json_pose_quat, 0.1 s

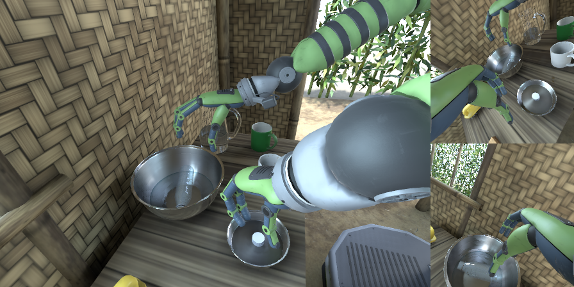R 812 222 232, 43 24 -87, 86 19 48, 77, tips 15 -5 144, 23 87 144, 6 86 144. L 630 407 202, 0 0 -100, -89 46 0, 47, tips 14 -10 146, 23 -72 144, 6 -72 144. Camera 616 634 528, 28 -77 -56, -95 -31 -5
{"right": {"position": [0.812, 0.222, 0.232], "rotation": [0.099, 0.590, 0.767, 0.234], "gripper": 0.077, "thumb": [0.015, -0.005, 0.144], "index": [0.023, 0.087, 0.144], "middle": [0.006, 0.086, 0.144]}, "left": {"position": [0.630, 0.407, 0.202], "rotation": [0.000, 0.521, -0.854, 0.000], "gripper": 0.047, "thumb": [0.014, -0.010, 0.146], "index": [0.023, -0.072, 0.144], "middle": [0.006, -0.072, 0.144]}}

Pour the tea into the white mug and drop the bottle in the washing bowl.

{"done": true}
